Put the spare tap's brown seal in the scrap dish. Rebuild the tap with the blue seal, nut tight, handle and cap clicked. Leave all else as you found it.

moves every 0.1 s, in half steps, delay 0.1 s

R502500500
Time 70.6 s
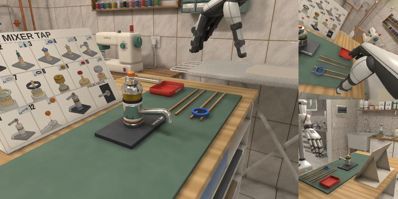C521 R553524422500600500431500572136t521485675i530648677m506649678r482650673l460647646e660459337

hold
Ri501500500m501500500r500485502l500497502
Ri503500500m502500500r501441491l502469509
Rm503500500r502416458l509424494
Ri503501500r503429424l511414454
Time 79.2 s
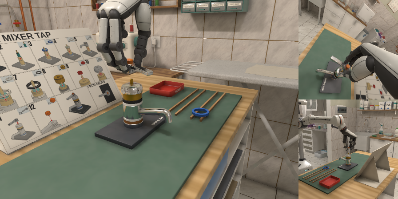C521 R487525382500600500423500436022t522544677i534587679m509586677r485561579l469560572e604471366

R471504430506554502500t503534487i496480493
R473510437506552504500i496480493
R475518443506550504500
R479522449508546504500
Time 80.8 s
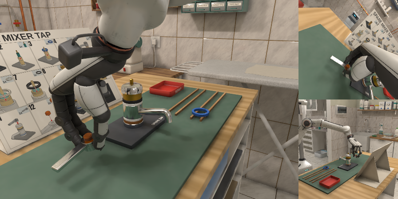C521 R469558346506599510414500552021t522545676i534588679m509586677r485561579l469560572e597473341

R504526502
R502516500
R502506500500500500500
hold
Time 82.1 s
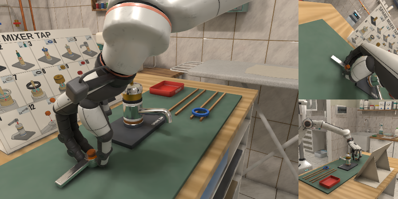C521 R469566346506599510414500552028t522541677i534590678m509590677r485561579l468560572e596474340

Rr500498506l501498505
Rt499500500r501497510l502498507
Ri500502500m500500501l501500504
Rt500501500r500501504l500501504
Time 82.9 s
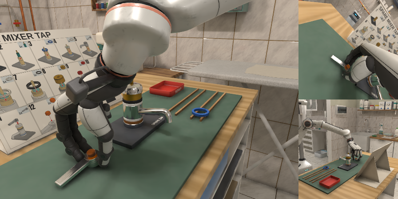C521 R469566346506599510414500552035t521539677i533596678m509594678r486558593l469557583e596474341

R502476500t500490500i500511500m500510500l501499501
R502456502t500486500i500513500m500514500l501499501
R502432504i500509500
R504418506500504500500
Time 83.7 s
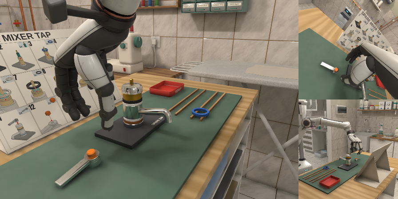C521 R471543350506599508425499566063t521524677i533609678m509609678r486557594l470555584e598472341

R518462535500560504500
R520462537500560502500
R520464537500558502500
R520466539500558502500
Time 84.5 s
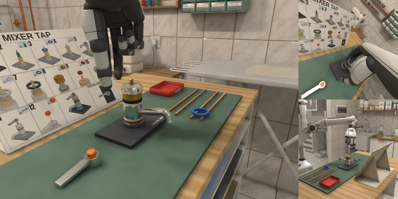C521 R479528366501600500505500600063t521524677i533609678m509609678r486557594l470555584e584484341

R540496576502540500500
R538506572500532498500
R531506558500524498500
R522506537502516498500
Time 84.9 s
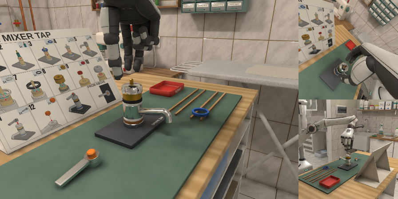C521 R487528381499600499533501594063t521524677i533609678m509609678r486557594l470555584e582485347

R513504515
R508500504
hold
hold
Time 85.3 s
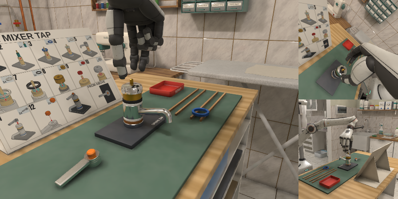C521 R488528385500600500537500593063t521524677i533609678m509609678r486557594l470555584e582485349

hold
R502512500500504500500
R502528498500506500500
R502544498500508500500
R504548498500510500500
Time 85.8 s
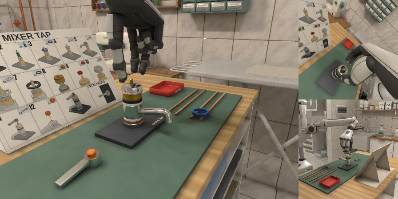C521 R488532385500600500540500592063t521524677i533609678m509609678r486557594l470555584e582486349

R504544498500508500500
R504536500
R504524500500502502500
R504518500
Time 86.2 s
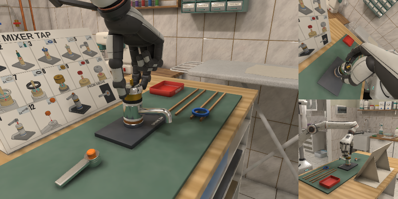C521 R488542384501600500544500590063t521524677i533609678m509609678r486557594l470555584e581486349

hold
R502500500
hold
hold
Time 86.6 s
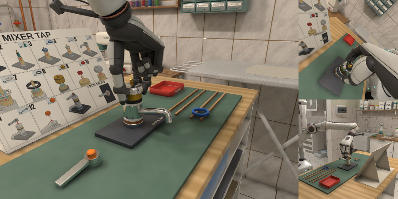C521 R488544384500600500545500589063t521524677i533609678m509609678r486557594l470555584e581486350

Rt500505500i500498500m500496500
Rt500507500i500495500m500494500
hold
Rt500505500i500496500m500494500
Rt500504500i500496500m500494500
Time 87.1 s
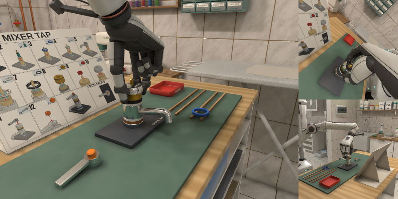C521 R488545384500600500545500589053t522530677i533605678m509604678r486557594l470555584e581486350

Rt500504500i500496500m500494500
Rt500499500i500496500m500494500
Ri500496500m500499499
Ri500496500
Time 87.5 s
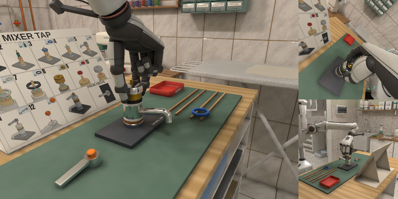C521 R488544384500600500545500589046t521531677i533600678m509597679r486557594l470555584e581486350

Ri500496500m500500499
Rt500502500i500501500
Rt501514497i499495499m500494498r500500498l500500499
Rt502527493i499489497m500488496r500500496l501500496
Rt503535490i498483496m499483494r500500496
Rr500500496l501501496
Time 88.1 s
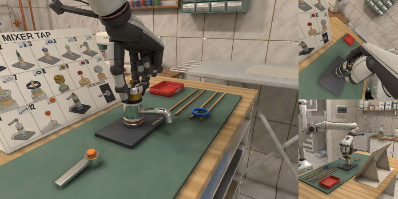C521 R488545384500600500545500589041t522535676i534597678m509597677r486557591l470556582e581486350

Ri498483495m499483494r500500496l501501496
Rt503533490r500500496
Rr500501496l500501497
Ri498484496r500501496l500501497
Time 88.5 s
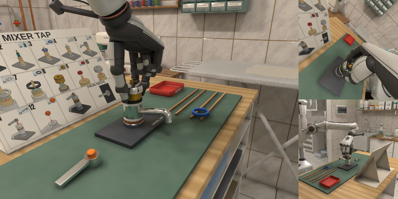C521 R488545384500600500545500589040t521535676i534596677m508596677r486557586l470557577e581486349

R504496500500498500500
R504496500500484500500r499501497l500501497
R504496500500468500500
R504496500500450500500r499502498l500501498
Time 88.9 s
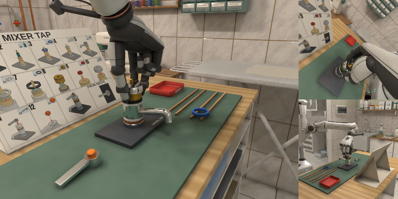C521 R488545384501600500537500593040t523535676i534596678m508596677r486558582l470558574e583484349

R502496500500436502500
R502496500500426502500
R504496500500420502500t500533490r500502498l500501500
R504496500498418504500
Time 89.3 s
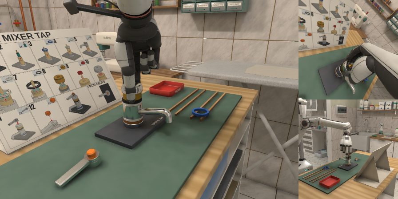C521 R488545384502600500487500599039t523535676i534596678m508596677r486559581l469559572e597472349

R504496500498416504500
R504498500498416504500
R504498500498424502500
R504498500498432502500
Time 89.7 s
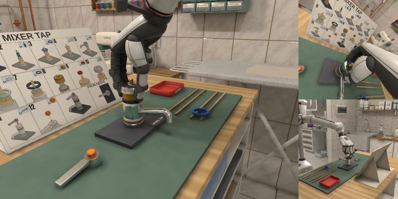C521 R488544384501600500431501573039t523535676i534596678m508596677r486561579l469560572e614464351

R504498500498442504500
R504498502498450504500
R504496502498454502500t499533490
R502496502498456502500
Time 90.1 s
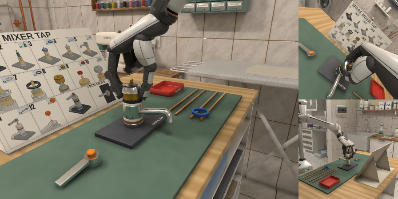C521 R488544384501600501407500537039t523535676i534596678m508596677r486561579l469560572e620462354

R502496502498458502500
R502496502498458500500
R502496502496458500500
R502496502496454500500
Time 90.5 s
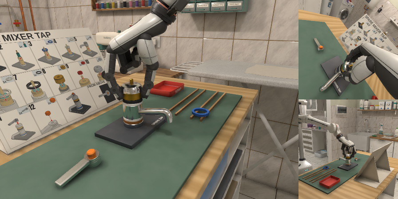C521 R488544384500600501400500505039t522535676i534596678m508596677r486561579l469560572e619462356

R502496502498452500500
R502496502498450500500
R502496502498446500500
R502496502498440500500
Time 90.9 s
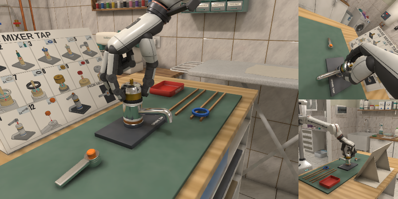C521 R488544384500600501405500468039t522535676i534596678m508596677r486561579l469560572e614465361

R502496502496436500500
R502496504496430498500
R500496504498428498500
R500496502498428498500
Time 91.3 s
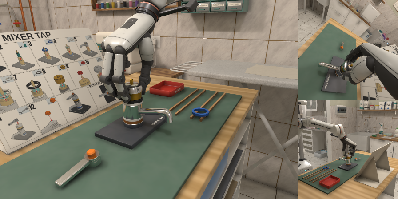C521 R488544384500600501433500426039t522535676i534596678m508596677r486561579l469560572e603472368

R500496502498432498500
R500496502498444498500
R500496502498458498500
R500496502500478498500
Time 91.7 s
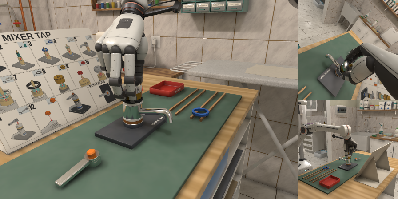C521 R488544385499600500474500404039t523535676i534596678m508596677r486561579l469560572e588485375

Rt498532490i497483495m501484494
hold
hold
Rt498523494i498488497m500489496
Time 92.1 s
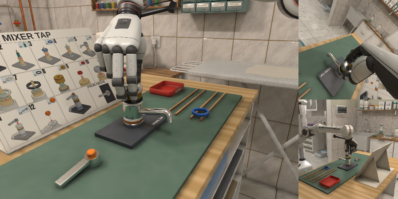C521 R488544385500600500480500402040t523535676i535596678m509596677r486561579l469560572e584490376

R502496502500502500500t499507499i499497499m500497499
R502496502500504500500t500499500i500501500m499500500
Rt500499500i500501500m500501500
R502496502500504500500t500499500i500501500m500501500
R502498500500508500500t500498500i500502500m500502500
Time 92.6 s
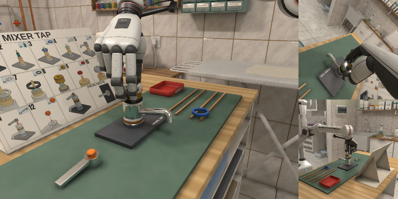C521 R488544385500600500478500402044t523533677i535599678m509598678r486561579l469560572e584490376

R504498500500520500500t500496500i499504500m500505500r500499502l500499502
R504498500500534500500t499496500i499505500m500505500r500498506l501497504
R504496500500550502500i499503500r500498505l501497508
R504496498502564502500t499500500r500498509l501499504
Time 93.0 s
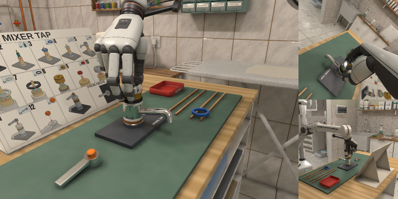C521 R488544385501600500463500407052t522529677i534603678m509603678r486560582l469558574e589484375

R504494498502572502500l500500502
R504496498502572504500r500499507l500500502
R504498498502570504500r500500503
R504496498502566504500r500500503l501500502
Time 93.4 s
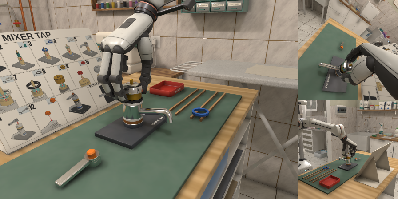C521 R488544385502600500422501437053t522529677i534604678m509604678r486557591l469557579e603471368

R504496498502560504500l501500502
R504496498502554502500l501500502
R502496498504552502500l500500502
R502496498504548502500l500499502
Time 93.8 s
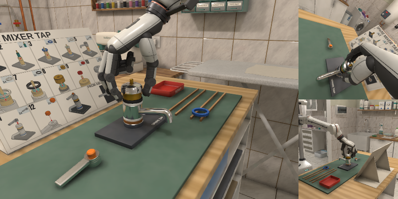C521 R488544385501600499402501479053t521529677i534604678m509604678r486557594l470557582e614465361

R504498498502544502500
R504498498502542502500
R502498498504542500500l501500501
R502496498504540500500
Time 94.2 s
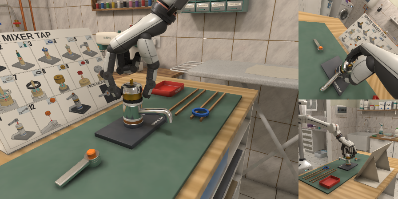C521 R488544385500600499401500514053t521529677i534604678m509604678r486557594l469556584e619462356

R504498498502540500500
R504500498502544498500
R502498498502548498500
R500498500502552500500
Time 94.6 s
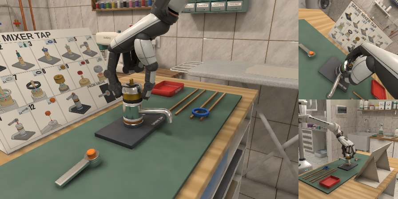C521 R489544384500600499411500545053t521529677i534604678m509604678r486557594l470556585e620462354

R502498500502564500500
R502498500502574498500
R502498500504580496500
R502500500504584496500
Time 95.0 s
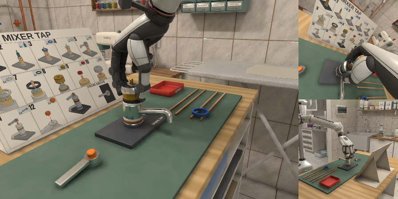C521 R488544384499600498442501581053t521529677i534604678m509604678r486557594l470556585e614464351

R500500498502582498500
R500500498502580498500
R502500500500574496500
R502502498500570496500
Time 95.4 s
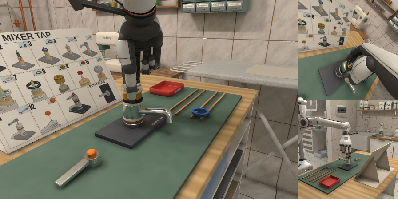C521 R488544385498600500501500600053t521529677i534604678m509604678r486557594l470556585e598472349

R502502500500556496500
R502502498500538496500
R504502498498522498500
hold
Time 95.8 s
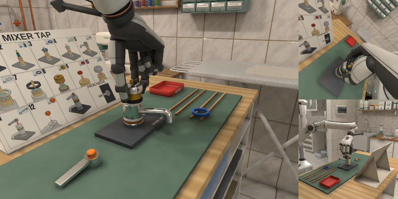C521 R488544385499600500542500591053t521529677i534604678m509604678r486557594l470556585e583484349

R504500500500500498500
R502498500
hold
Rt500503500i500497500m500497500
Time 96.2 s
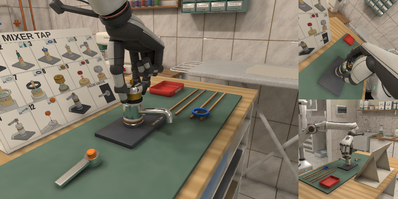C521 R488544384500600500545500589053t521529677i534604678m509604678r486557594l470556585e581486349

Rt500505500i500495500m500495500
R504498500500498500500i500495500
R504498500500496500500t500504500i500495500m500495500
R504498500500496500500t500499500i500495500m500495500
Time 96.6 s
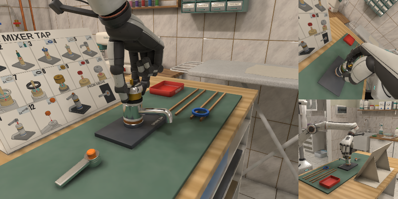C521 R488544384500600500544500590046t522532677i534599678m509600678r486557594l470556585e582486349

R502498500500492500500t500501500i500499500m500499500
R502498498500488500500t500514497i499495498m500495498r500500498l500500498
R502498498500476502500t502528493i498489497m500490496r500500496l500500496
R504496500500462502500t503535490i498484496m499484494r500500496l501500496
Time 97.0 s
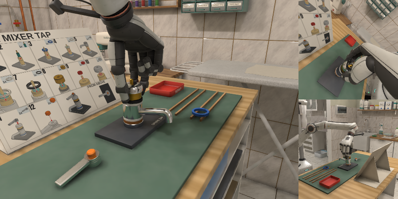C521 R488545384501600500539500592043t522533677i534598678m509598678r486557594l470556584e583484349

R504494500500446502500i498484496r500500496l501501496
R504494502500432502500t502534490i498483496m499484494r500500496l501501496
R504494502500422502500r500500496
R504496500498416502500r500501496l500501497
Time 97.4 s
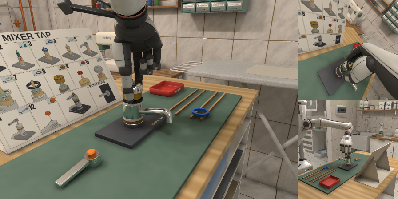C521 R488545384501600500500500600040t522535676i534596678m508597677r486557588l470557579e596473349

R504496500498412502500r499501496l500501497
R504496500498410504500
R506496500498418504500r499501496l500501497
R506496500498428504500
